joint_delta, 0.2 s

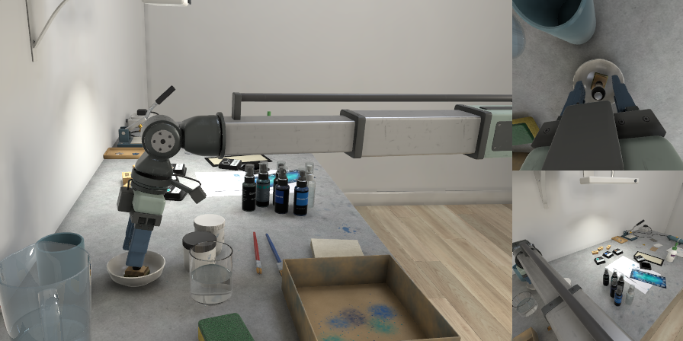R joints -54 91 243 226 1 -76 -5, 656 827 55, 14 22 -97, 85 -53 0, 52. Camera -1 1309 468, 59 -75 -31, -78 -63 3

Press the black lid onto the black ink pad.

R500512498498500488500500
